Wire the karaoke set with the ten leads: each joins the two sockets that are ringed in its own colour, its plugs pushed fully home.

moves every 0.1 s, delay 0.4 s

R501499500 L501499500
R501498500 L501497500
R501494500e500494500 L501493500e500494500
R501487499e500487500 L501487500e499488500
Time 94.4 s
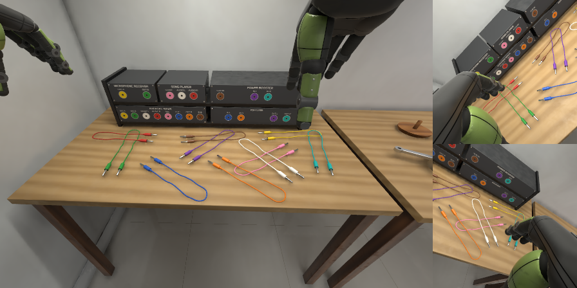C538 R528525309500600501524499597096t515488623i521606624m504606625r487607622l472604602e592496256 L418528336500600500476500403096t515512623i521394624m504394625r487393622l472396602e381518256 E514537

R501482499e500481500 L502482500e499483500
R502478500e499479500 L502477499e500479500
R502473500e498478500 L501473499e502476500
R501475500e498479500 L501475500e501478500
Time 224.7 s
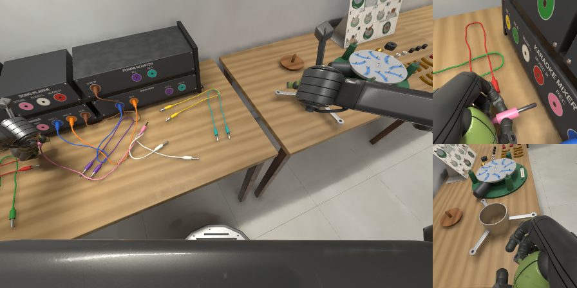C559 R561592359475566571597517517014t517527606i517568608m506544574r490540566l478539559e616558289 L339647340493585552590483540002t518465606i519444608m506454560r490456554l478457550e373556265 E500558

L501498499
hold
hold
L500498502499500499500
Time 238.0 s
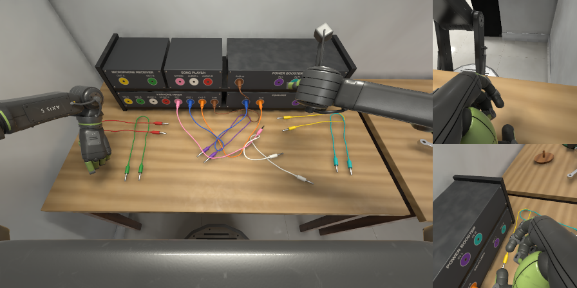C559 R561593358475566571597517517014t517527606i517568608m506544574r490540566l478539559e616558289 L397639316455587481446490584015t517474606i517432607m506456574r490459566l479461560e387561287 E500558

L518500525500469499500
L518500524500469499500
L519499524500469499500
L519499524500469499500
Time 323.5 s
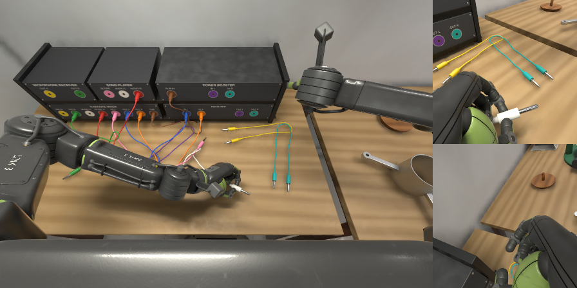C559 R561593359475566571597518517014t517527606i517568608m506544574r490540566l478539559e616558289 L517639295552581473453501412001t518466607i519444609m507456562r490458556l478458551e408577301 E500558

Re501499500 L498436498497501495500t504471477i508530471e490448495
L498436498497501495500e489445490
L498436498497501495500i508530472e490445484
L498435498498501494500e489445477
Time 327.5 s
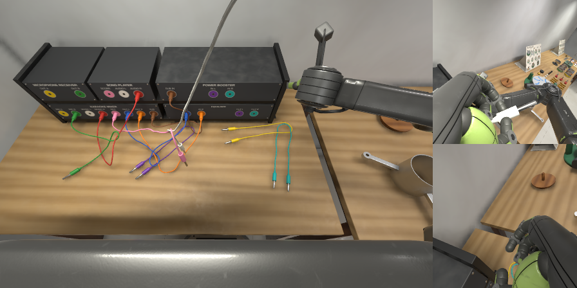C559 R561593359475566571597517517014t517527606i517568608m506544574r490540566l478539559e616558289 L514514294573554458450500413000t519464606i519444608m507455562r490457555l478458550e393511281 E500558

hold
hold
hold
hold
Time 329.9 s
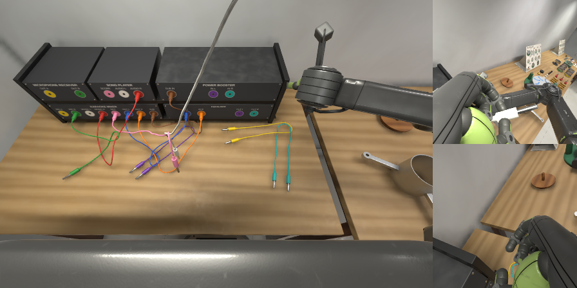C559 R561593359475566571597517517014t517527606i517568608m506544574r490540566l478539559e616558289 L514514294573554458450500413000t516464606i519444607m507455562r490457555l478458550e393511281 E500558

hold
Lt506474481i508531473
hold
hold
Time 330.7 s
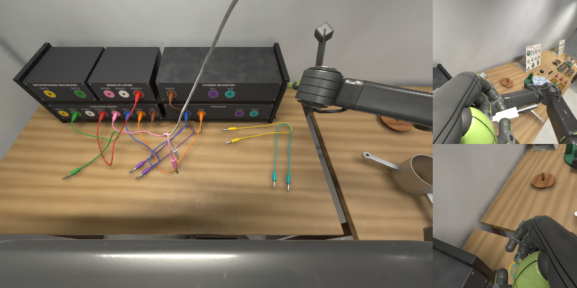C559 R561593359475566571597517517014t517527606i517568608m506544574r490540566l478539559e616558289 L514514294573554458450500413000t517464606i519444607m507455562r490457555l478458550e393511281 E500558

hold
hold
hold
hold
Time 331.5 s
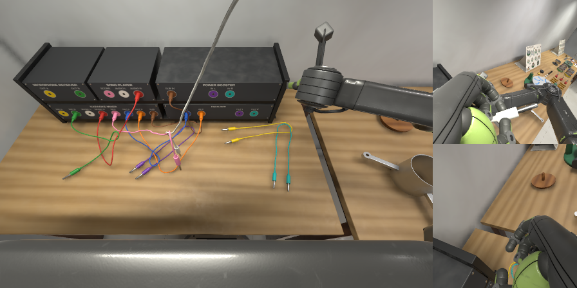C559 R561593359475566571597517517014t517527606i517568608m506544574r490540566l478539559e616558289 L514514294573554458450500413000t517464606i519444607m507455562r490457555l478458550e393511281 E500558

hold
hold
hold
hold
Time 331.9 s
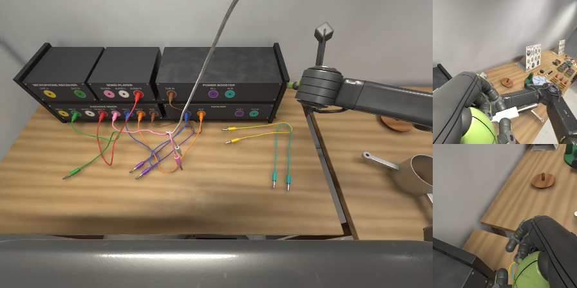C559 R561593359475566571597517517014t517527606i517568608m506544574r490540566l478539559e616558289 L514514294573554458450500413000t517464606i519444607m507455562r490457555l478458550e393511281 E500558

hold
hold
hold
hold
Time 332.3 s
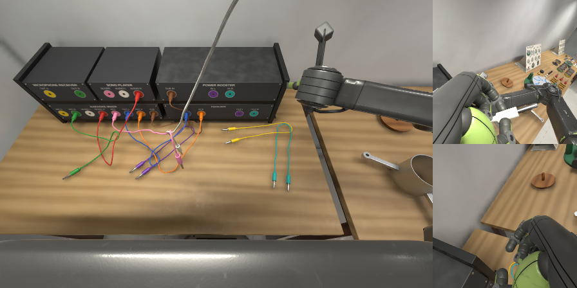C559 R561593359475566571597517517014t517527606i517568608m506544574r490540566l478539559e616558289 L514514294573554458450500413000t517464606i519444607m507455562r490457555l478458550e393511281 E500558

hold
L498499499 B500500498
L497499500500499500500 B499499496
L496499500 B499499494
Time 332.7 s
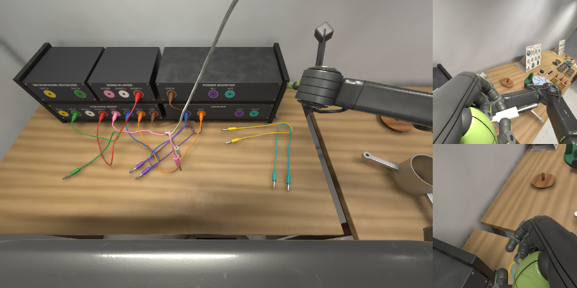C559 R561593359475566571597517517014t517527606i517568608m506544574r490540566l478539559e616558289 L514514294573554458450500413000t517464606i519444607m507455562r490457555l478458550e393511281 E500558

L495499500500498500500 B499498493
L494499500 B498498491
L493499501501498500500 B498498490
L492499501501498500500 B498498488
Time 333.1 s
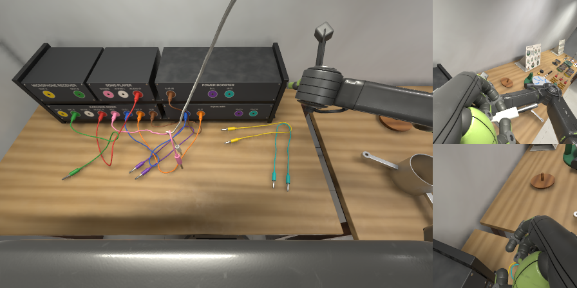C559 R561593359475566571597517517014t517527606i517568608m506544574r490540566l478539559e616558289 L513514295573554459451500413000t517464606i519444607m507455562r490457555l478458550e393511281 E500558

L490499502500497500500 B497497487
L489499502500497500500 B497497485
L489499501500497501500 B497497484
L488499502500497501500t506474480 B497497482
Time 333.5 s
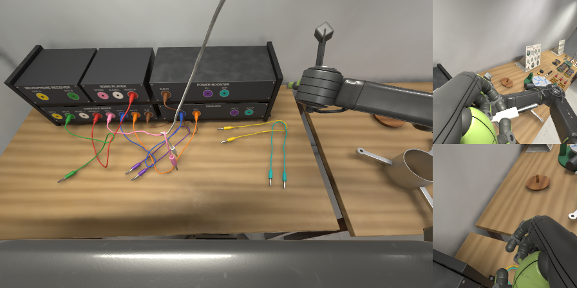C559 R561593359475566571597518517014t517527606i517568608m506544574r490540566l478539559e616558289 L511515296574554461453500412000t517464606i519444607m507455562r490457555l478458550e391512279 E500558

L487499503500496500500 B497496481
L486499502500496500500 B496496481
L486499502500496500500 B496496480
L485499501500496500500 B496496479
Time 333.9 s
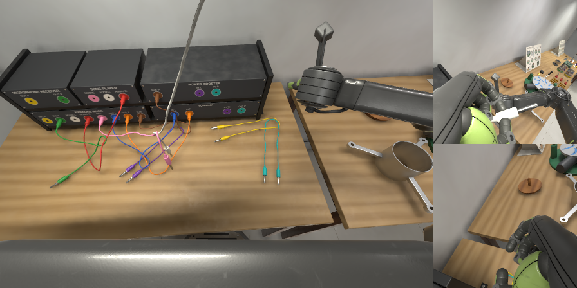C559 R561593359475566571597517517014t517527606i517568608m506544574r490540566l478539559e617558288 L507514297576554464457500410000t517464606i519444607m507455562r490457555l478458550e388514277 E500558

L484499502500495500500 B496496478
L484499502500495500500 B496496477
L484499501501496500500 B496495476
L483499501501496501500e491506487 B495495476
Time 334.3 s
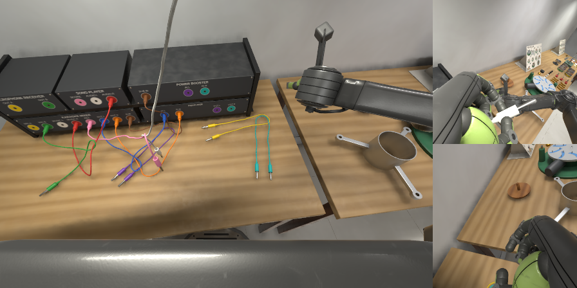C559 R561593359475566571597518517014t517527606i517568608m506544574r490540566l478539559e616558289 L500514299578554469463500407000t520464605i519444607m507455562r490457555l478458550e384516273 E500558

L483499501500495501500e491506486 B495495476
L483499500500495500500e492507487 B495495476
L483499500500495500500 B496495476
L483499500500495500500 B496496476
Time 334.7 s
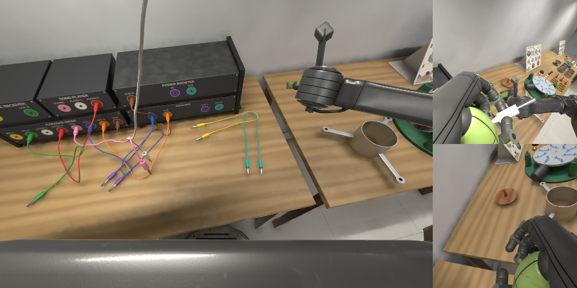C559 R561593359475566571597517517014t517527606i517568608m506544574r490540566l478539559e617558287 L494514300580554474469500405000t520464605i519444607m507455562r490457555l478458550e380520269 E500558

L483499501500495500500 B496496476
L483499500500496500500t502474482 B495495476
L483499498500496501500 B495495477
L485499498500496501500 B496496478
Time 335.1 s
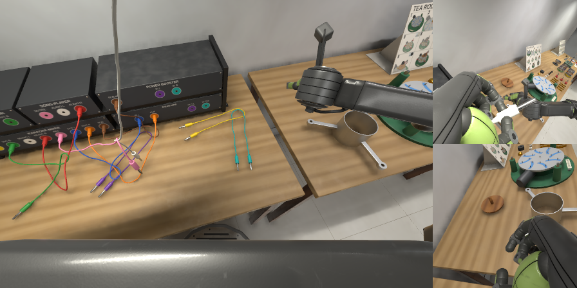C559 R561593359475566571597517517014t517527606i517568608m506544574r490540566l478539559e616558289 L486515302582554480477500403000t520464605i519444607m507455562r490457555l478458550e376523262 E500558

L485499498500496500500 B496496478
L485499499500496500500 B496496478
L486499498500496500500 B496496480
L487499498500496500500 B496496481
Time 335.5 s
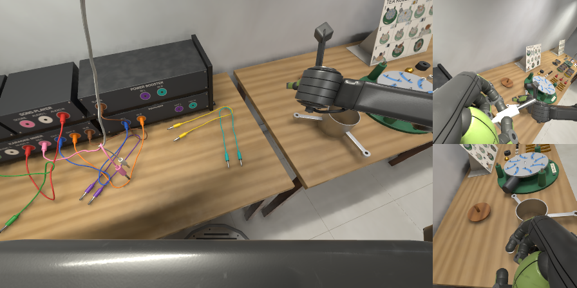C559 R561593359475566571597517517014t517527606i517568608m506544574r490540566l478539559e616558289 L478515302583554486483500401000t520464605i519444607m507455562r490457555l478458550e373528257 E500558

L487499498500496500500 B497496482
L488499497500496500500 B497497482
L489499498500497501500 B497497484
L490499498500497501500 B497497486
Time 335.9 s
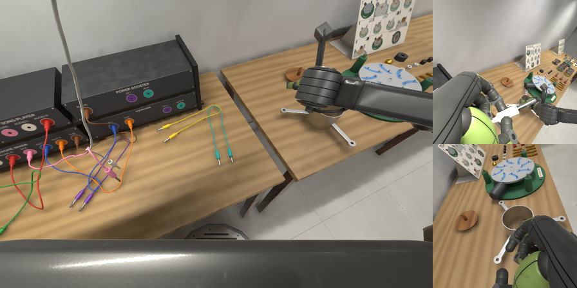C559 R561593359475566571597517517014t517527606i517568608m506544574r490540566l478539559e616558289 L472515302584554491490500401000t520464605i519444607m507455562r490457555l478458550e371531253 E500558

L491499497500497500500 B498497487
L493499497 B498498488
L494499498500499500500 B498498490
L494499498500498500500 B498498492
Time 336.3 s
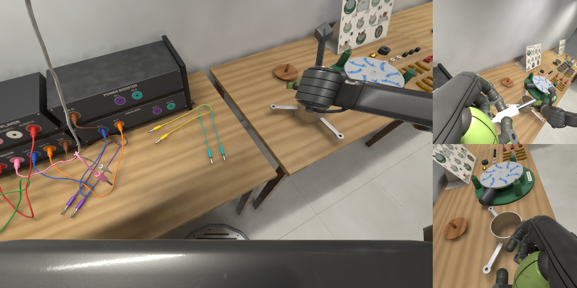C559 R561593359475566571597517517014t517527606i517568608m506544574r490540566l478539559e617558288 L467515302584554496495500400000t520464605i519444607m507455562r490457555l478458550e370535250 E500558

L495499498 B499499493
L497499498 B499499494
L498499499500499500500
B500499498
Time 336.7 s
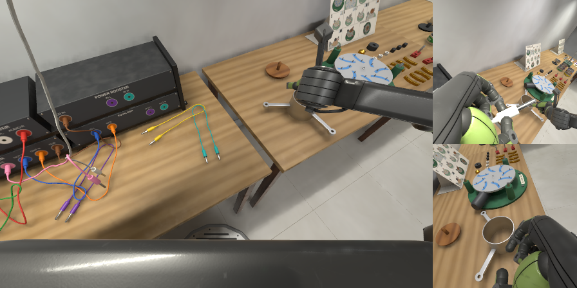C559 R561593359475566571597517517014t517527606i517568608m506544574r490540566l478539559e616558289 L462515302584554499499500400000t520464605i519444607m507455562r490457555l478458550e369537247 E500558

L501499498
Lt502474482i508531472
hold
hold
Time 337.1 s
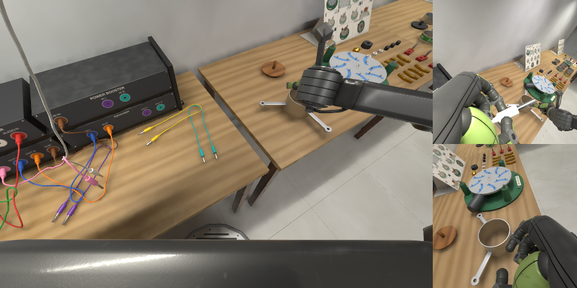C559 R561593359475566571597517517014t517527606i517568608m506544574r490540566l478539559e616558289 L461515302584554500501500400000t520464605i519444607m507455562r490457555l478458550e369538246 E500558

hold
hold
hold
R509499495500501500500 L505504501
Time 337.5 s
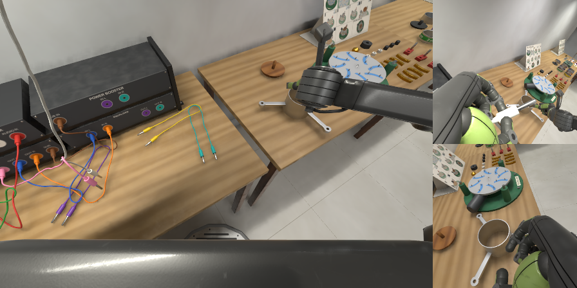C559 R561593359475566571597517517014t517527606i517568608m506544574r490540566l478539559e616558289 L461515301584554501501500400000t520464605i519444607m507455562r490457555l478458550e369538246 E500558

R518498490500503500500 L510509503500501500500
R532497483500506500500 L518517506
R544497477500509500500 L524524510500501499500
R553497472500510500500 L527529512500502499500
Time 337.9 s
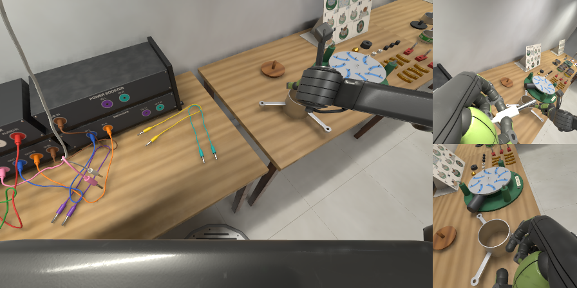C559 R561593359475566571597517517014t517527606i517568608m506544574r490540566l478539559e616558289 L461515301584554501501500400000t519464605i519444607m507455562r490457555l478458550e369538246 E500558

R556496471500510500500 L528530512500502499500
R556496471500511500500 L529531512500502499500
R556496471500511500500 L528531513501502499500
R555496470500511500500 L527531513501502499500
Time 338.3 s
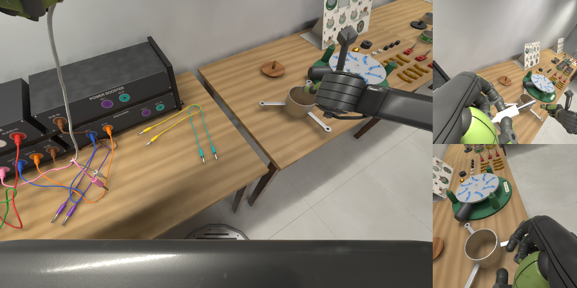C559 R574592352482566573598517509014t517527606i517568608m506544574r490540566l478539559e624557279 L467522305585553499499500400000t519464605i519444607m507455562r490457555l478458550e369537249 E500558

R555496470500511500500 L527531512500502499500e510492527
R555496471500511500500 L526532511500501498500
R555496471500511500500 L525532510500501498500
R552497473500510500500 L524534509500500498500
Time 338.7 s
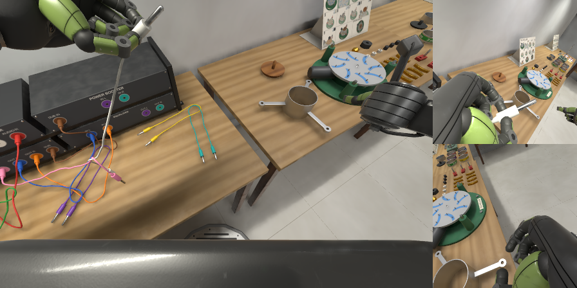C559 R596591342492566575598517495014t517527606i517568608m506544574r490540566l478539559e633553256 L478534310585552496496500400000t519464605i519444607m507455562r490457555l478458550e371535257 E500558

R547497475500509500500e496495463 L523535508500499497500t501477485i508530474
R535497482500507500500 L523535507500499497500t501474482i508531471
R521497489501505500500 L522535507501500497500t501477485i507530474
R509498494 L522536507501500496500t501480488i507528478
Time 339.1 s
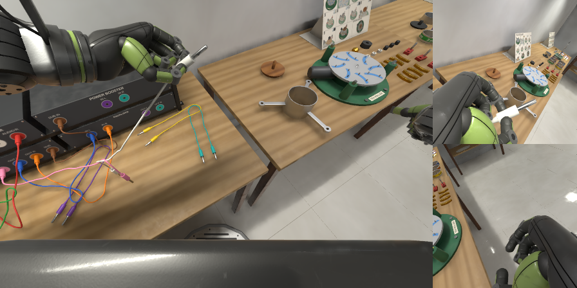C559 R621590330504566575596518479014t517527606i517568608m506544574r490540566l478539559e635548233 L490549315586550494493500400000t519464605i519444607m507455562r490457555l478458550e376534270 E500558

L522536507500499496500t502484491i506525482m500499498r500499498l500499499
L522536507500499497500t501488494i505522486e521537521
L522535507500499497500t501489495i504519487m500500499r500499499e522536517
L523533506500500497500t501487494m500501501r500500501l501501501e522537513
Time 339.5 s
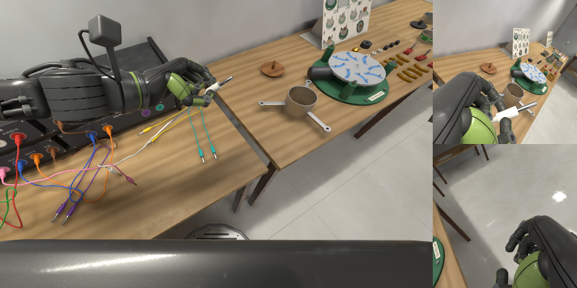C558 R641589320513566574593518467014t517527606i517568608m506544574r490540566l478539559e633546221 L502567319588546493492500400000t518464605i519444607m507455562r490457555l478458550e383544285 E500558

L523528506t502485491i505519485m500501502e523533511
L523522506501500499500t502486492i504518487e523525511
L523516506e524519512
L523513506e525515512
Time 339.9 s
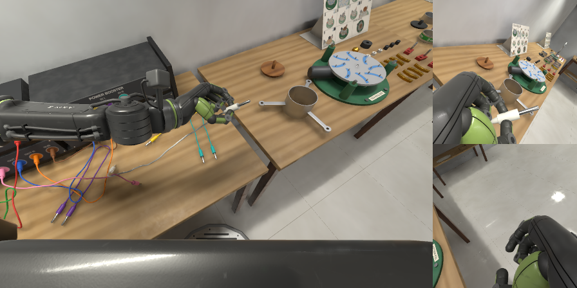C559 R642589320514566574593518467014t517527606i517568608m506544574r490540566l478539559e633546220 L513583322591541493493499400002t517467607i519446608m507454560r490456554l478457549e392561294 E500558

L524511507e525513511
L524510506e526512510
L524510506e526511509
L524511506e526511508
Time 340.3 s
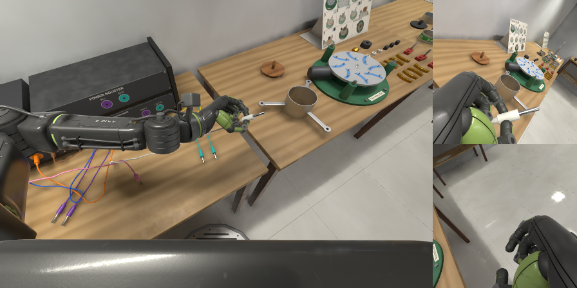C559 R642589320514566574593518467014t517527606i517568608m506544574r490540566l478539559e633546221 L524593325592539493492500400002t517467607i519446608m507455562r490456555l478458550e402573299 E500558

L525511506e526511507
L524511506e526510506
L524510506e526509505
L524511506e527509504
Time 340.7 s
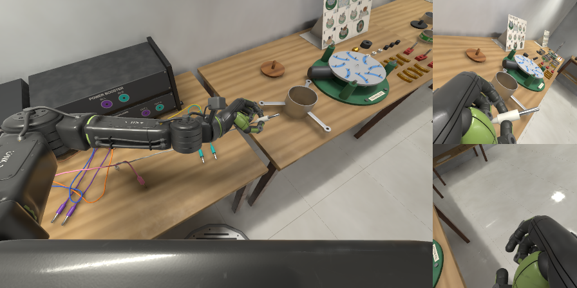C559 R641589320514566574593518467014t517527606i517568608m506544574r490540566l478539559e633546221 L535599328592540493492500400002t517467607i519446608m507455562r490456555l478458550e413578303 E500558

L524511507e527509503
L524511507e527509501
L524510506e527508500
L523510506t503484491i505519486e526507500
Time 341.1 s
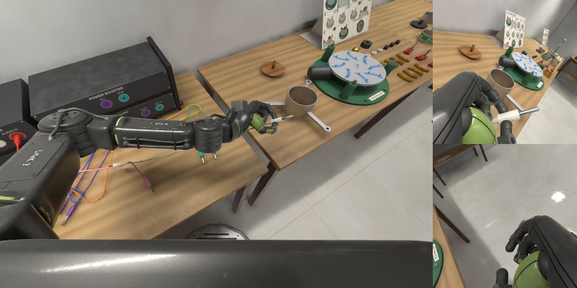C559 R641589320514566574593518467014t517527606i517568608m506544574r490540566l478539559e633546221 L546604331592540493492500400002t517467607i519446608m507455562r490456555l478458550e424582306 E500558

L520509505499499499500t502486492i504517488e524506500
L515507503t503484491i505519487
R499498499 L509504502
Lt502486492i504517488
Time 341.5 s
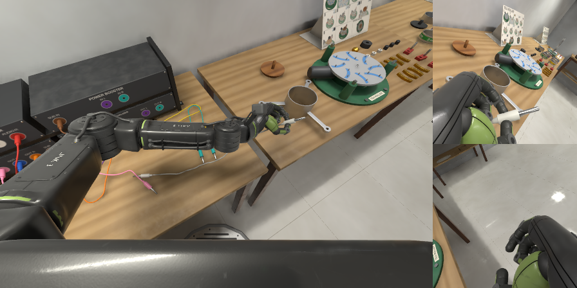C559 R641589320514566574593518467014t517527606i517568608m506544574r490540566l478539559e633546221 L557610335592540493492500400002t517467607i519446608m507455562r490456555l478458550e435587307 E500558

L500499500
hold
hold
hold
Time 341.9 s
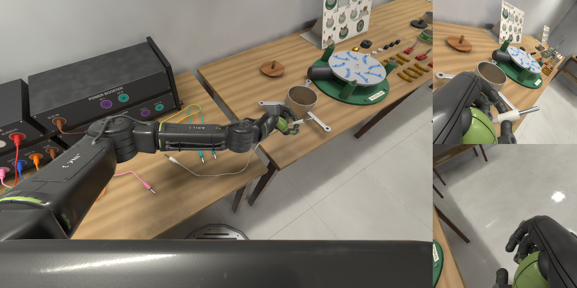C559 R641589320514566574593518467014t517527606i517568608m506544574r490540566l478539559e633546221 L564613337592539493493500400002t517467607i519446608m507455562r490456555l478458550e443589306 E500558

hold
L498498498
hold
hold
L499499499
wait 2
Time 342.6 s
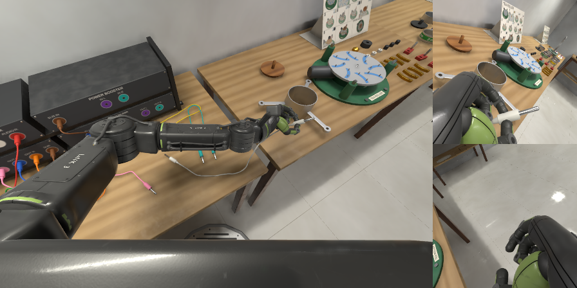C559 R641589320514566574593518467014t517527606i517568608m506544574r490540566l478539559e633546220 L565613337592539493493500400002t517467607i519446608m507455562r490456555l478458550e443589306 E500558

L494492497501500501500
L488483494501501501500
L479470492500501501500
L472459489500501502500e474466512
L468452487500502502500t503484490i504518487e470458512
L466450486500502502500t503480488i505521484e469457508
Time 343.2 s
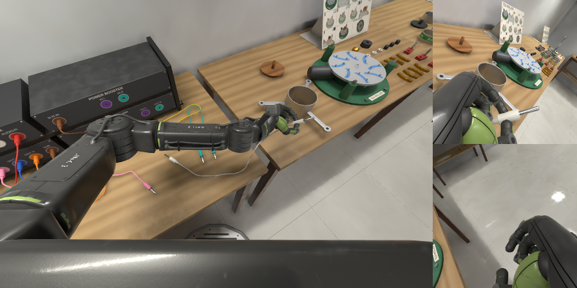C559 R641589320514566574593518467014t517527606i517568608m506544574r490540566l478539559e633546220 L563611336592540493493500400002t517467607i519446608m507455562r490456555l478458550e442588307 E500558

L466450486501502503500t504477485i506523481e468453505
L466448485501502503500t504475482i506525478e468450501
L465449485500502502500t504472479i507527475e468451495
Re500499499 L465449485500502502500t505470477i508529472e467451490
